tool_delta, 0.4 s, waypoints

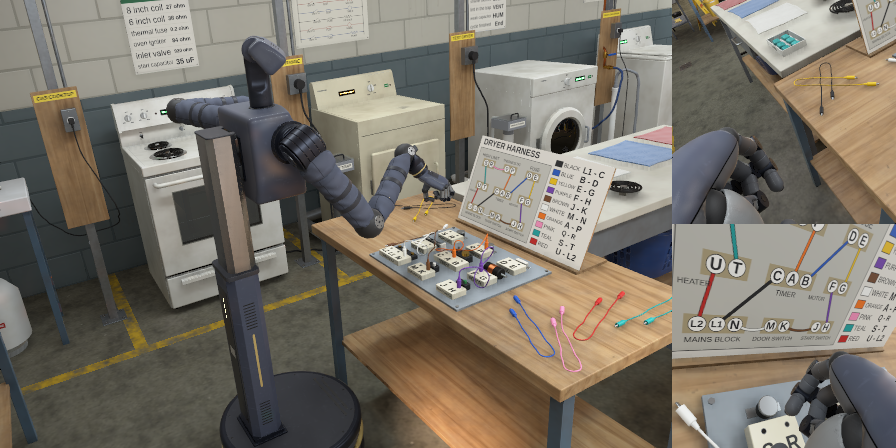R 298 739 1919, 3 99 13, 98 0 -21, 13, tips 17 27 106, 17 67 108, 7 43 74, -10 40 66, -21 39 59. L -230 594 2289, 11 94 -32, -94 0 -33, 13, tips 17 -27 106, 18 -67 108, 6 -44 74, -10 -40 66, -21 -39 60. Base. Camera 865, -3 38 92, 100 8 0

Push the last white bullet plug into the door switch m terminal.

R525506599492523535501i500500500m500500499r500500500l500500499 L500500500t500500500i500500500m500500500r500500499l501500500 B500500500
